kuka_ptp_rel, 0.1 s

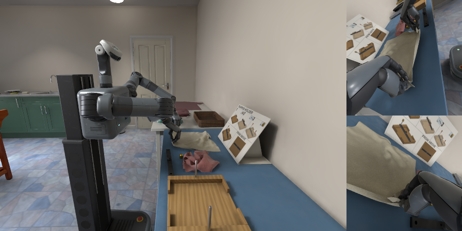R joints 91 5 -94 101 58 -90 129, 400 203 49, -8 0 -100, 98 -18 -8, 0, tips 15 35 121, 23 45 123, 6 45 124, -13 48 121. L joints 51 117 -82 110 147 -44 -76, 381 473 47, -7 0 -100, -64 77 5, 0, tips 18 -43 120, 24 -56 123, 6 -43 122, -13 -48 121. Torso joints 605. Base. Camera 460 -875 502, -6 97 -25, 100 6 0

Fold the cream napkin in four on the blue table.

R: PTP_REL {A1 -0.30, A2 -0.40, A3 -0.47, A4 0.31, A5 -0.20, A6 -0.09, A7 0.73}
L: PTP_REL {A1 1.97, A2 0.11, A3 -2.74, A4 0.41, A5 -0.48, A6 0.36, A7 -0.19}
SET_torso({t1 1.2})
